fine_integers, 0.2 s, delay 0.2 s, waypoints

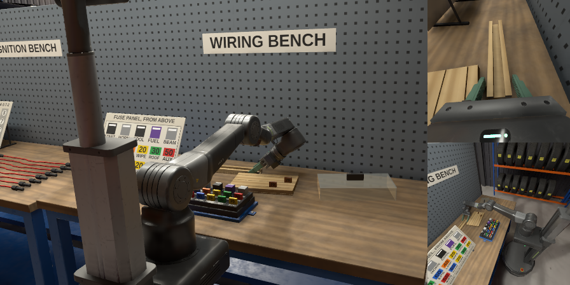R 826 82 21, -6 78 -62, 100 8 0, 60. Base. Camera -820 -650 659, 84 47 -27, 47 -88 -6
82595,8176,2094,-16033,-17438,-7769,5987,0,0,0

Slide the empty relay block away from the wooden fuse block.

82564,8193,2091,-15998,-17575,-7671,3987,7,-15,0
